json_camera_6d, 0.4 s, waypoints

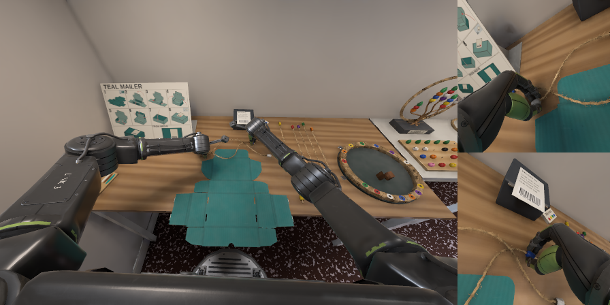R 129 -59 829, 1 62 78, 34 -74 59, 10, tips 15 33 124, 24 58 125, 7 59 125, -10 41 58, -21 40 52. L -124 9 774, 0 62 79, 33 74 -58, 10, tips 15 -34 125, 24 -58 126, 6 -59 125, -10 -43 56, -22 -42 51. Base. Head 2 50. Camera 1417, 0 -64 -77
{"right": {"position": [0.129, -0.059, 0.829], "rotation": [-0.942, -0.258, 0.214, 0.335, -0.738, 0.585], "gripper": 0.010, "thumb": [0.015, 0.033, 0.124], "index": [0.024, 0.058, 0.125], "middle": [0.007, 0.059, 0.125], "ring": [-0.010, 0.041, 0.058], "little": [-0.021, 0.040, 0.052]}, "left": {"position": [-0.124, 0.009, 0.774], "rotation": [0.943, -0.261, 0.209, 0.334, 0.741, -0.582], "gripper": 0.010, "thumb": [0.015, -0.034, 0.125], "index": [0.024, -0.058, 0.126], "middle": [0.006, -0.059, 0.125], "ring": [-0.010, -0.043, 0.056], "little": [-0.022, -0.042, 0.051]}, "base": [0.000, 0.000, 0.000], "head": [0.036, 0.874]}

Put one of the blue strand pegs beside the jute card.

{"right": {"position": [0.133, -0.065, 0.823], "rotation": [-0.945, -0.252, 0.209, 0.327, -0.740, 0.588], "gripper": 0.000, "thumb": [0.016, 0.044, 0.121], "index": [0.023, 0.053, 0.124], "middle": [0.006, 0.053, 0.123], "ring": [-0.010, 0.043, 0.056], "little": [-0.021, 0.041, 0.051]}, "left": {"position": [-0.124, 0.010, 0.774], "rotation": [0.943, -0.261, 0.209, 0.334, 0.741, -0.582], "gripper": 0.000, "thumb": [0.016, -0.047, 0.121], "index": [0.022, -0.052, 0.123], "middle": [0.005, -0.055, 0.123], "ring": [-0.010, -0.043, 0.056], "little": [-0.022, -0.042, 0.051]}, "base": [0.000, 0.000, 0.000], "head": [0.035, 0.874]}
